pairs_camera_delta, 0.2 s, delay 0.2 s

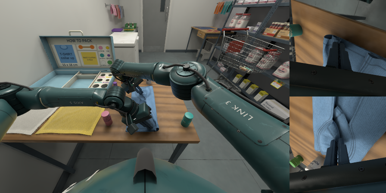R -26 -27 592, 44 48 76, -75 66 1, 4. L 22 131 430, 56 61 56, -83 42 38, 2. Base. Head 0 42. Camera 408, 0 -74 -67

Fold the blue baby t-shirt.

R: position x=-4 y=+1 z=-2 rotation rx=-1.9 ry=-2.2 rz=+2.4 grip=+10 | L: position x=-5 y=-3 z=-3 rotation rx=+0.0 ry=-2.8 rz=+3.1 grip=+11
